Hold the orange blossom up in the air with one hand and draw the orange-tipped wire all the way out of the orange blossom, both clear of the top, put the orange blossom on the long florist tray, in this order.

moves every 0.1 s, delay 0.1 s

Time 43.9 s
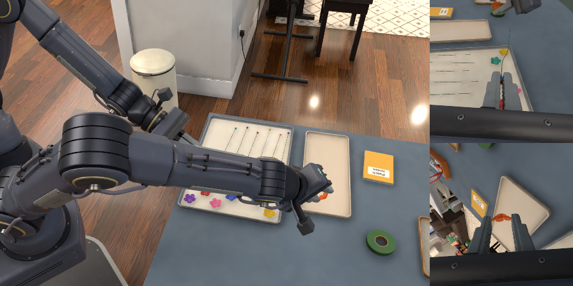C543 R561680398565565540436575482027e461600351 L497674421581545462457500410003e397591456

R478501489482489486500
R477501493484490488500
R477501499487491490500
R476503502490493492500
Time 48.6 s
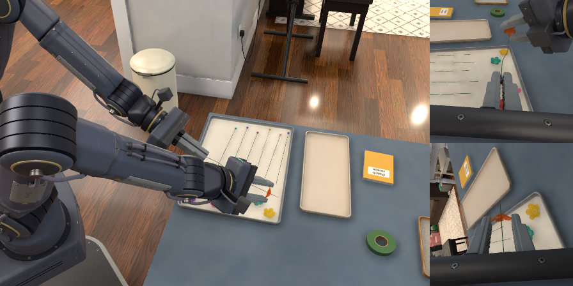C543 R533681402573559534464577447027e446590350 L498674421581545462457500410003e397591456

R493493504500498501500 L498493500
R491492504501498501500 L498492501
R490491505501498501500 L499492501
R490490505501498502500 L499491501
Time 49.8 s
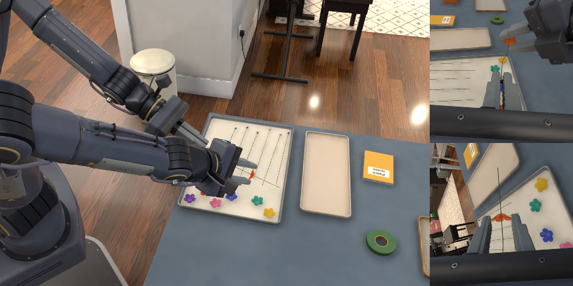C543 R523671407567561542464576446027e434585349 L497665421581545462457500410003e393588461

R496497501
hold
hold
hold
L496499502
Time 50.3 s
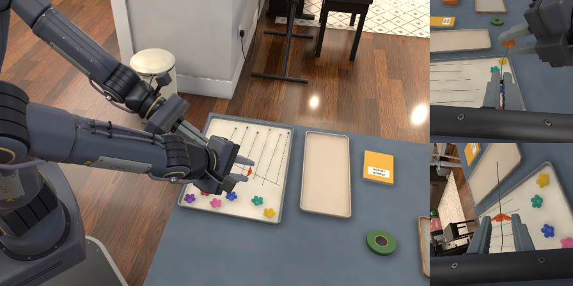C543 R522671408566561543464576446027e432585349 L498664421581545462457500410003e392588461

L493499504
L490498506
L486498507
L483498509
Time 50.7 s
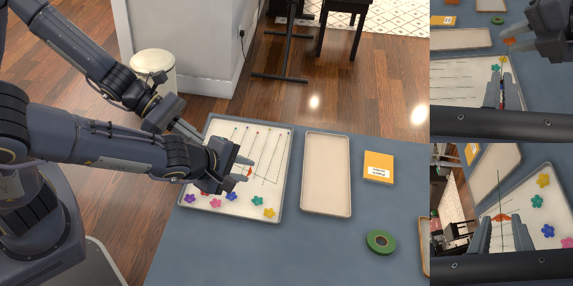C543 R522671408566561543464576446027e432585349 L494664424581545462457500410003e389586462

L480498510
L479498511
L478497512
L477497512
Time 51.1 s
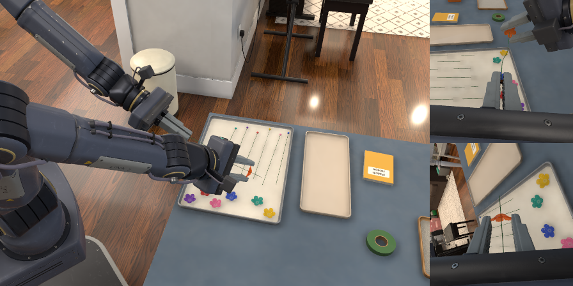C543 R522671408566561543464576446027e433585349 L486663428581545462457500410003e383583465

L476498513
L475498513
L475498514
L478498512
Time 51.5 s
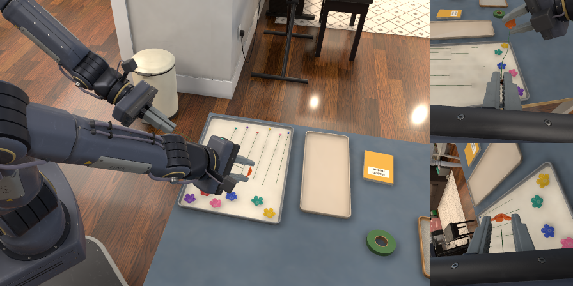C543 R522671408566561543464576446027e433585349 L475662434581545462457500410003e374580469

L484498509
L491498505
hold
hold
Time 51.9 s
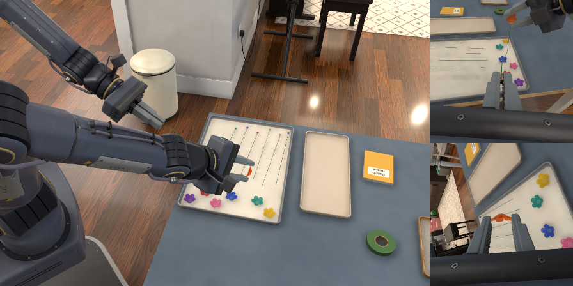C543 R522671408566561543464576446027e433585349 L471662436581545462457500410003e371579471

hold
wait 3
R506497502504504503500
R514496503509508507500
R523496506514512510500 L499500500
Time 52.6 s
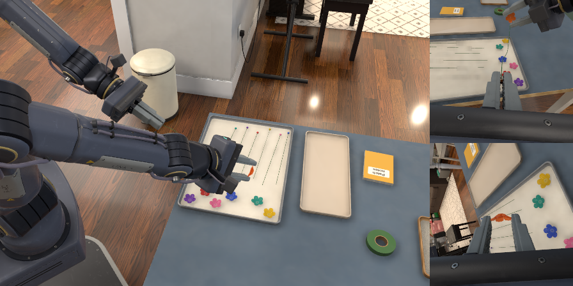C543 R525670409566562543458578453027e435585349 L471662436581545462457500410003e371579471

R528496506517515511500 L500501499500499500500
R530494508518516512500 L505506498500497500500
R531494507519517513500 L510510496500495500500
R532494507520517513500 L516516494500493500500
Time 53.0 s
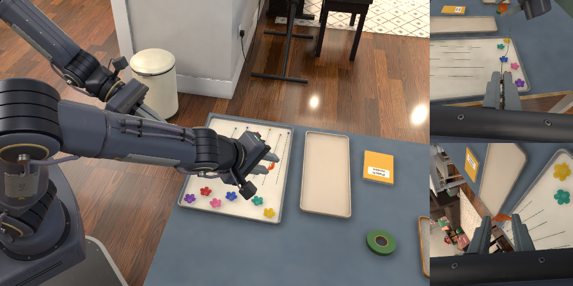C543 R538668412564562545436576486027e444588353 L474664435582545465461500408003e374580467

R533495507520518513500 L521521492501491501500e527509453
R531499509519518514500 L524524491501490501500e527514441
R529505512519517514500e527513512 L524524491500490500500e524519436
R528512514520517513500 L524524492500489500500e521525437
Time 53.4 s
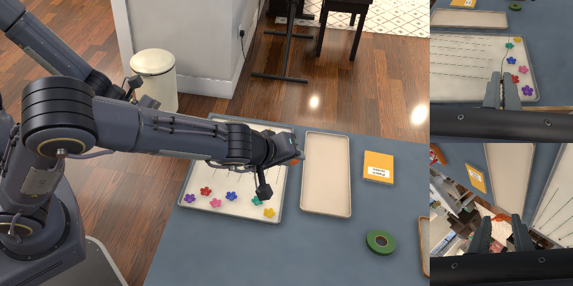C543 R551669416563563546423559524027e454592359 L484674432585546476473500404003e385585445

R527518515520518513500 L523523492501490500500e516529437
R525521518519518513500 L518523493501492501500e512531443
R524521518519517512500 L512523495500494502500e510529455
R524522517519517512500 L506524498500496503500e510524470
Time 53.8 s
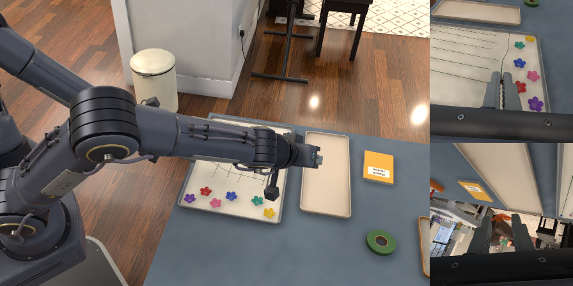C543 R563678423563561548425532557027e466601365 L493685429587548487485500401003e391598422

R525523516519517513500 L502524499501498504500e510520481
R522523516516515511500 L500523500501500505500e509517487
R518523513512511508500 L498521500501500505500e508514490
R513524510508507505500 L498517500501500505500e507510495
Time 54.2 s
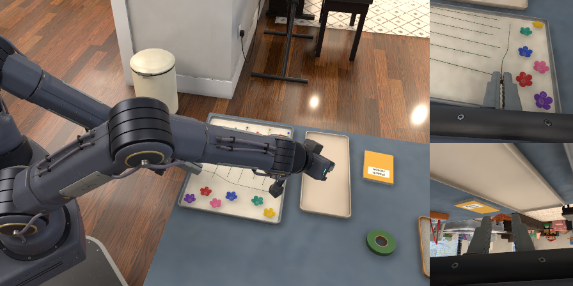C543 R573688430563561549436504577027e476611372 L493695428583554489486500401003e395605416

R509524507504504502500 L499512500500500504500e506507499
R505521505 L499509501500500504500e505505500
R503516504 L499505501
R501511502 L499502500
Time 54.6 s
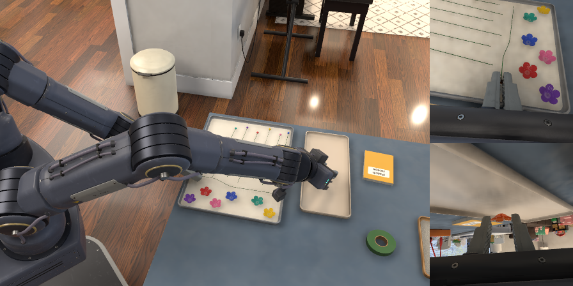C543 R576697432563560549439500579027e481619373 L493699428580558489486500401003e397607415

R500506501 L498501500500500501500e500503497
Le499502497
R499499500
L499499500
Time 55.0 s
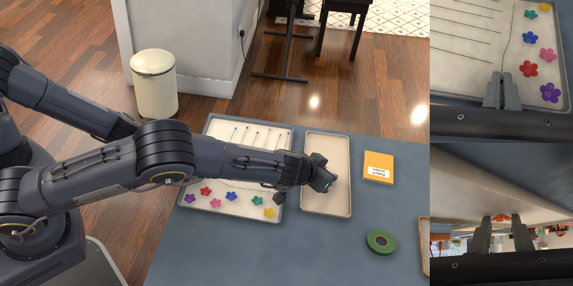C543 R577700432563560549439500579027e482620372 L493699428580559489486500401003e396608414

hold
R499499500500500500519 L499499500500500499512
hold
hold
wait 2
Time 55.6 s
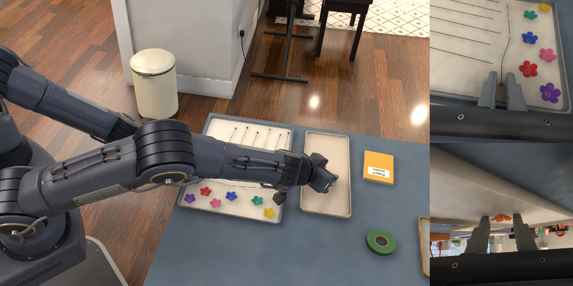C543 R577700432563560549439500579045e482621372 L493699428580559489486500401015e396608413

hold
R498498500
R497495499 L497495501
R495490498 L494491501500500501500
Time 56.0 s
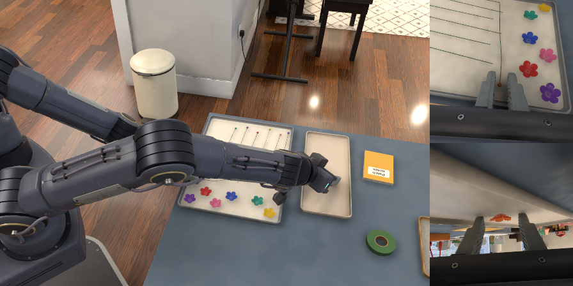C543 R576699432563560549439500579046e482620372 L493699428580559489486500401015e396608413

R490483495499500502500 L488484502501500502500
R484478492497500504500 L482478503501500504500
R478471489495499506500 L475472504501500508500
R473467487493500508500 L470469505501500511500
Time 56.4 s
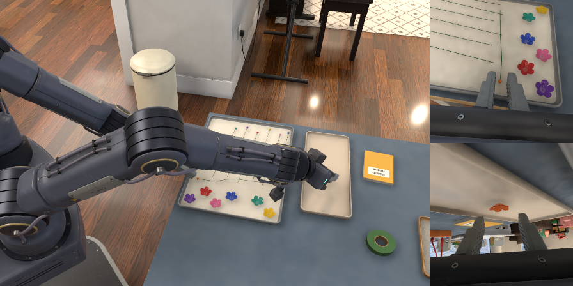C543 R572692429561564547438500579046e475609375 L488692429577562489486500401015e389596423

R471465485493500509500 L468466506501500512500
R472467486493500509500 L469467507502500511500
R477473487494500508500 L475470506502500509500e484483573
R482479491495500506500 L480478504501500507500e487492547
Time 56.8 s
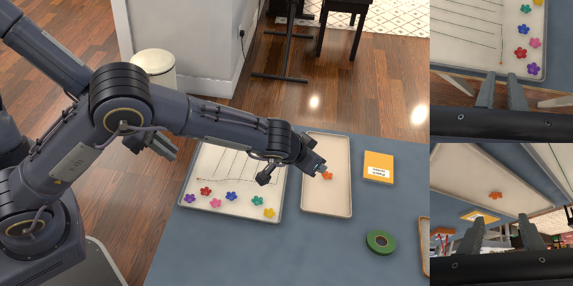C543 R561678424552575541438500579046e463596381 L475679432567574491487500401015e380582456

R490488494497500504500 L487488501
R496496498 L495496500500500502500
hold
L499500500
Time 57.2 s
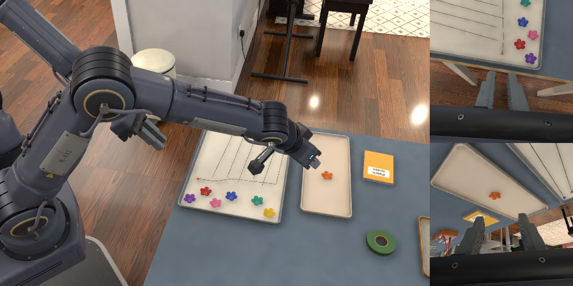C543 R557675421548579538438500579046e460594382 L471674432562578492487500401015e378581463

hold
hold
R498498501
L499499500
hold
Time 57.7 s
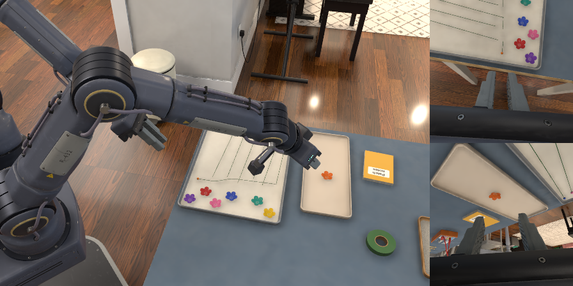C543 R557675422548579538438500579046e460594382 L471674432562578492487500401015e378581463

R499499501
hold
hold
hold
hold
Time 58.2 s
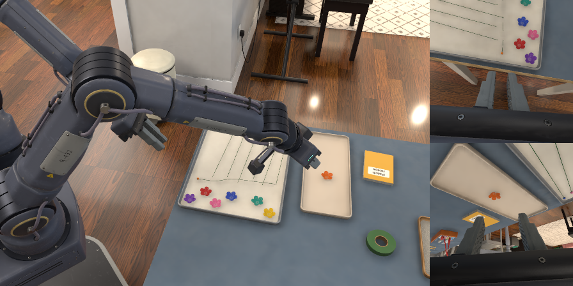C543 R557675422548579538438500579046e460594382 L471674432562578492487500401015e378581463

hold
hold
hold
hold
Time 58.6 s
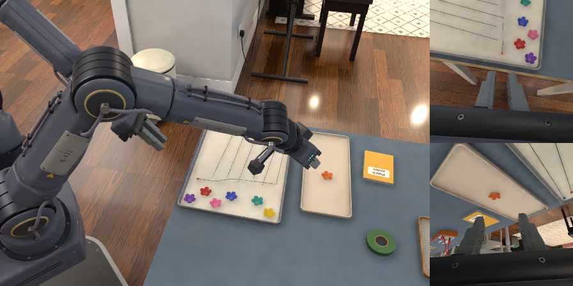C543 R557675422548579538438500579046e460594382 L471674432562578492487500401015e378581463

hold
hold
hold
hold
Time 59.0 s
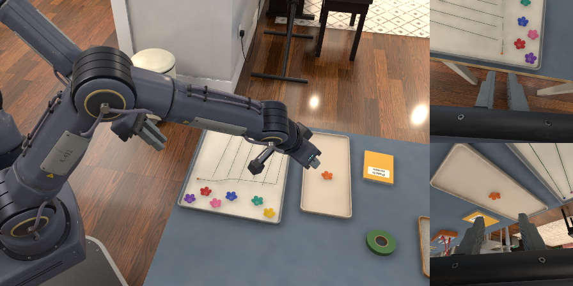C543 R557675422548579538438500579046e460594382 L471674432562578492487500401015e378581463

done
